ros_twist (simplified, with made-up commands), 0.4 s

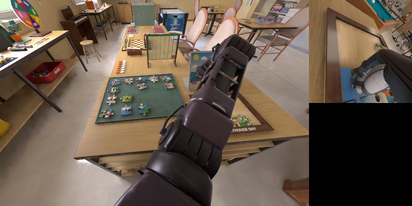R 12 -668 34, -2 -2 -100, -100 6 2, 4, tips 12 29 104, 20 43 105, 5 48 105, -8 34 51, -18 34 46. Base. Head -60 48. Camera 89 -72 510, 34 -58 -74, -87 -50 0

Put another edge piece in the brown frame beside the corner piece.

twist: {linear: {x: 0.003, y: -0.001, z: -0.005}, angular: {x: 0.00, y: 0.00, z: 0.01}}
gripper: {position: 0.000}
thumb: {thumb_x: -0.001, thumb_y: -0.007, thumb_z: 0.002}
index: {index_x: 0.002, index_y: 0.002, index_z: -0.001}
middle: {middle_x: 0.000, middle_y: 0.000, middle_z: 0.000}
ring: {ring_x: 0.000, ring_y: 0.000, ring_z: 0.000}
little: {little_x: 0.000, little_y: 0.000, little_z: 0.000}
cmd_vel: {linear: {x: 0.000, y: 0.000}, angular: {z: 0.000}}
head: {pan: 0.00, tilt: 0.00}
